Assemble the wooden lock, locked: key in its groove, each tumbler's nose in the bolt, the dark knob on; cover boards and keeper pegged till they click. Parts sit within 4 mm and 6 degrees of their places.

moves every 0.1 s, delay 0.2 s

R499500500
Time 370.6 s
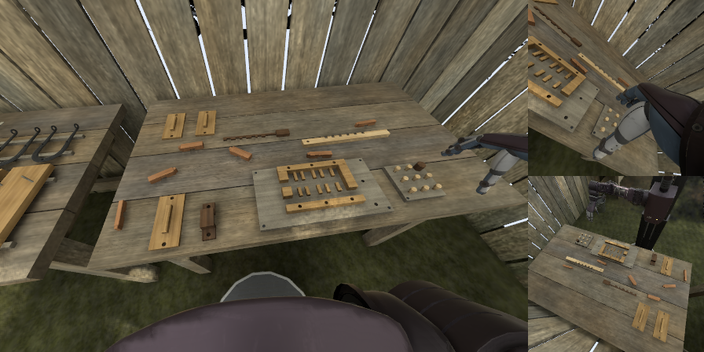C555 R605577305500600500493500600081t513490603i518589604m503590605r489590602l476588586e614563223

hold
Ri501500500r500491501l500498501
Rm501500500r500464495l502480506
Ri502500500m502500500r502446473l505455497
Rr502455456l506448474
Rl504465460
Rr501496480
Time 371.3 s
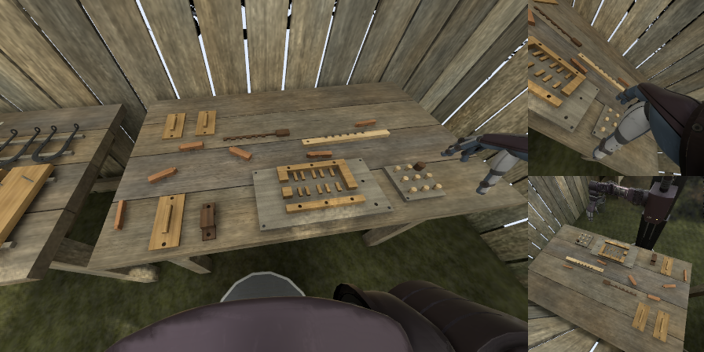C555 R605577305500600500493500600081t513490603i519589604m504590605r489555597l478567591e614563223

Rl500499486
Rr500500498l501500498
Rr500501496l500501498 B500498503
Rr500500498l501500499 B500493511
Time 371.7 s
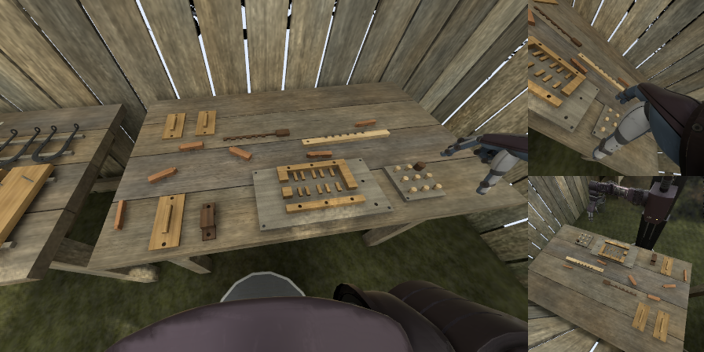C555 R605577305500600500493500600081t513489603i520589604m505590605r492533559l482532552e614563223

Rr500500498l500500499 B499485524
Rr500500499l500500499 B499477536
B500470547
R500500501 B500464556
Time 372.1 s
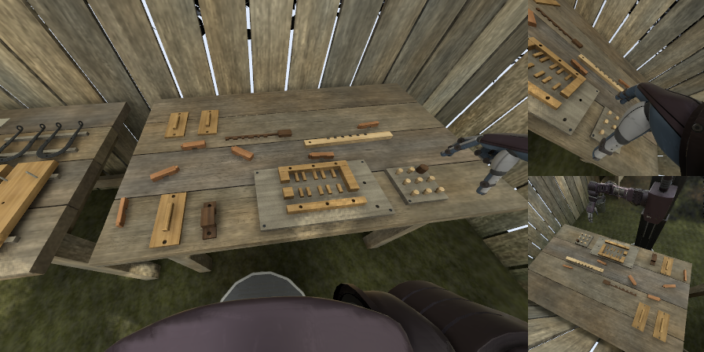C555 R606576305500600500493500600081t513489603i520589604m505590605r492533557l482532551e615563223

B500459565
B500455572
B501451578
B501449580
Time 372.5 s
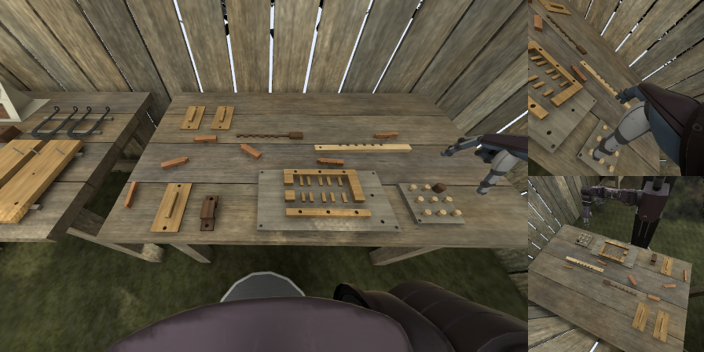C555 R606577305500600500493500600081t513489603i520589604m505590605r492534556l482533550e614563223

B502448582
B502448582
B501450580
B501452577
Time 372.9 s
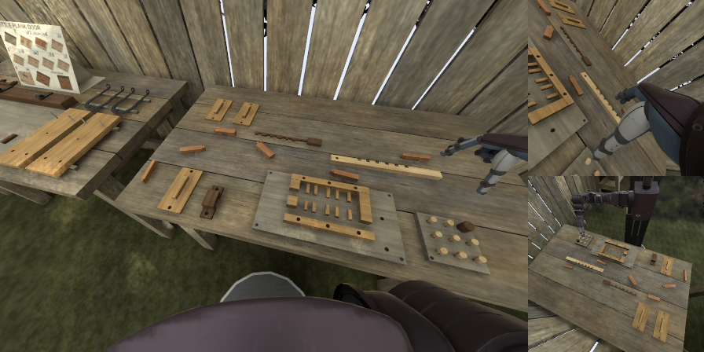C555 R606577305500600500493500600081t513489603i520589604m505590605r492534556l482533550e614563224

B500455571
B500461562
B500467553
B500472544
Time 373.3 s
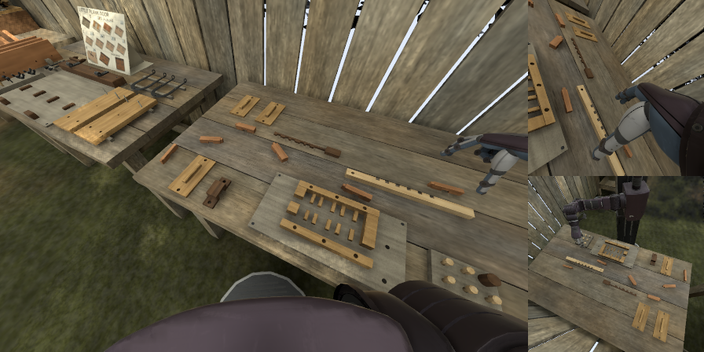C555 R605577305500600500493500600081t513489603i520589604m505590605r492534556l482533550e614563224

B500479532
B500487521
hold
hold
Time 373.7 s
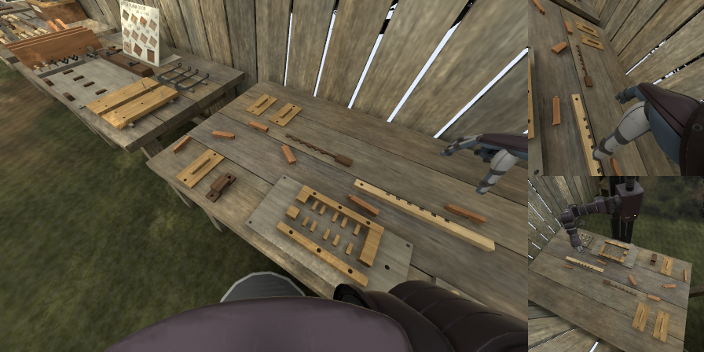C555 R605577305500600500493500600081t513489603i520589604m505590605r492534556l482533550e614563223

hold
hold
hold
hold
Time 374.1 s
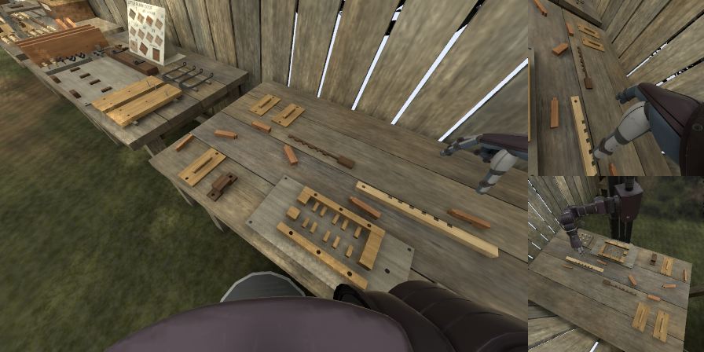C555 R605576305500600500493500600081t513489603i520589604m505590605r492534556l482533550e615563224

hold
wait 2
R499501501
R499503502500501501500
R498505502500501502500
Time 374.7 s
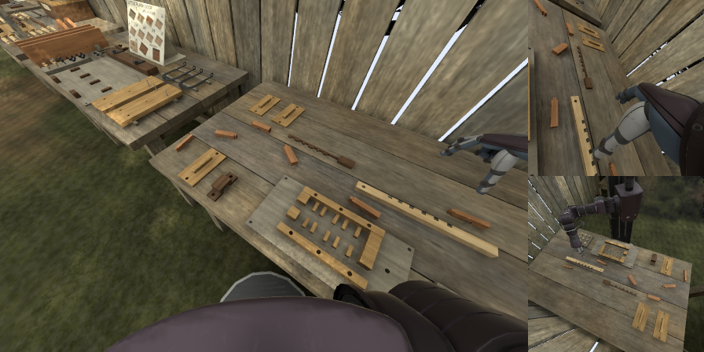C555 R605577305500600500493500600081t513489603i520589604m505590605r492534556l482533550e614563223

R497506503499502504500e500506502
R496508504499502505500e499511504
R495510506499503505500e499511506
R494512507499504506500e499511505
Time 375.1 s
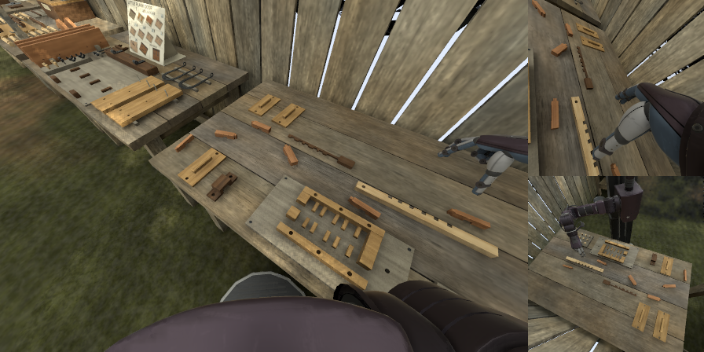C555 R605578306497600500494500600081t513489603i520589604m505590605r492534556l482533550e614564224

R493515507499504507500e499511505
R491516509499504508500e498514507
R489517511498504508500e498515509
R487518513498504509500e498515511
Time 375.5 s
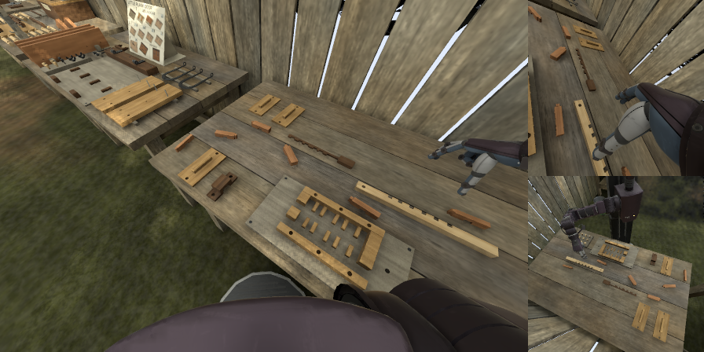C555 R603583308489599499499501600081t513489603i520589604m505590605r492534556l482533550e614568226

R485519514498503510500e497516512
R483520515498503510500e496518514
R480520517497503510500e496517516
R476520518496503510500e496516519
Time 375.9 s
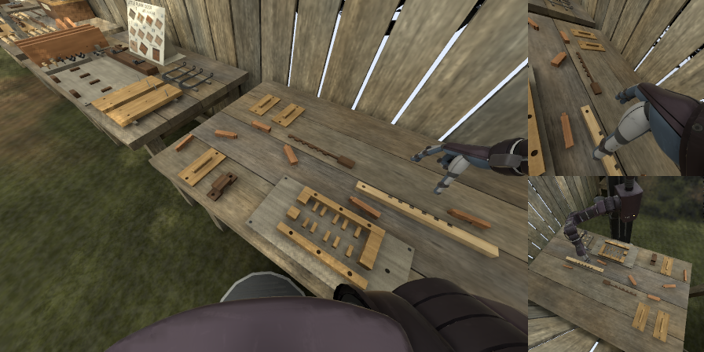C555 R598590313476597497504504600081t513489603i520589604m505590605r492534556l482533550e613574230

R473519520496503509500e495516521
R471519521496502509500e494516523
R468518522496502509500e494513524
R466516522496501508500e494511526
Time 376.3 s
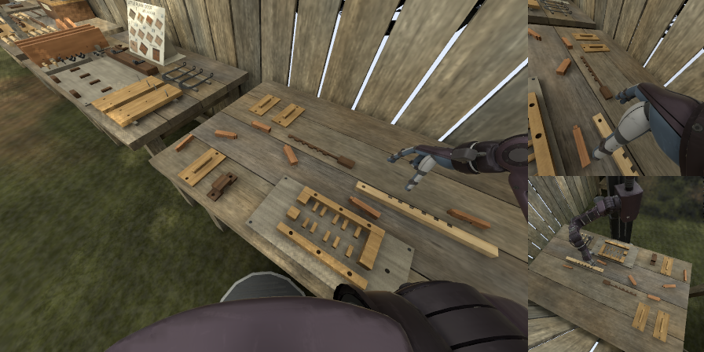C555 R589598320463593493507510599081t513489603i520589604m505590605r492534556l482533550e611580237

R464514522496501506500e493509528
R463513522495500506500e492507530
R462512522495500505500e492504531
R462510521495500503500e492501531
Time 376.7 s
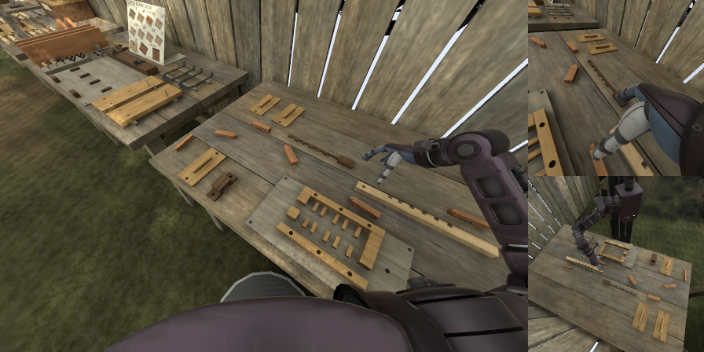C555 R576604328454588489507516598081t513489603i520589604m505590605r492534556l482533550e609584248

R462508520496500501500e492498531
R464506518496500500500e492494531
R466506517496500498500e493490530
R470505516497500497500e493487529
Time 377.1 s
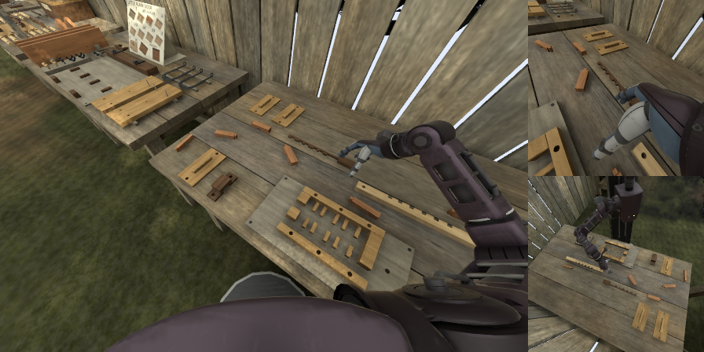C555 R562609336450585482506524597081t513489603i520589604m505590605r492534556l482533550e606585260

R474504515497501495500e494484527
R479503514498502494500e494482525
R483502513499503493500e494478524
R488501512499503492500e495476521
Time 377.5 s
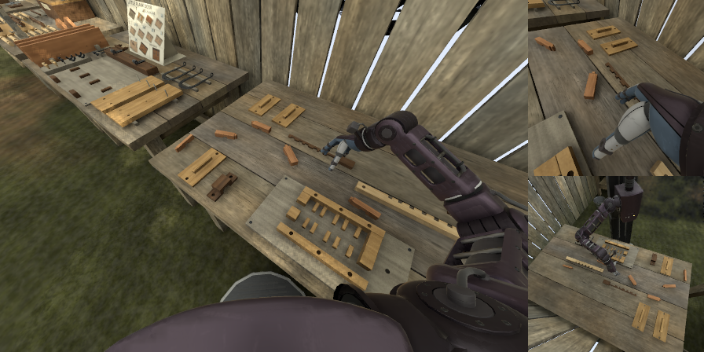C555 R550611343453586478507528596081t513489603i520589604m505590605r492534556l482533550e603580272

R493501512499504491500e495475520
R499500512500504490500e495474518
R503499512501505489500e496474514
R508497511502506489500e497473511
